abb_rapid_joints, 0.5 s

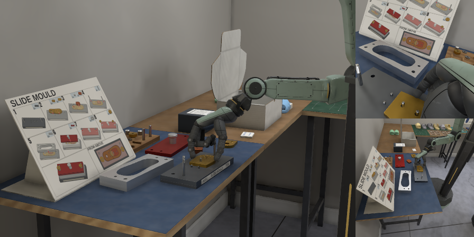R joints -60 -17 108 10 -49 23, 229 396 48, -28 32 -90, 75 66 1, 37, tips 19 17 149, 20 95 150, 8 53 90, -13 48 80. Torso joints 779. Base. Camera -1077 1223 545, 85 -47 -24, -49 -87 0
MoveAbsJ [-59.9,-16.5,108.4,9.9,-48.7,23.3], vmax, fine, tool0;
g_MoveTo 37.2;
Set_thumb [19.3,17.4,148.8];
Set_index [19.7,94.8,149.9];
Set_middle [7.8,52.5,89.8];
Set_ring [-13.3,48.3,79.5];
Set_torso [779.4];
Set_base [0.0,0.0,0.0];

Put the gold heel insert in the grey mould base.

MoveAbsJ [-55.4,-17.1,114.7,14.4,-52.9,18.2], vmax, fine, tool0;
Set_thumb [19.2,17.5,148.9];
Set_index [19.7,95.0,149.9];
Set_middle [7.8,52.3,89.8];
Set_ring [-13.3,47.9,78.9];
Set_base [0.1,0.0,0.0];
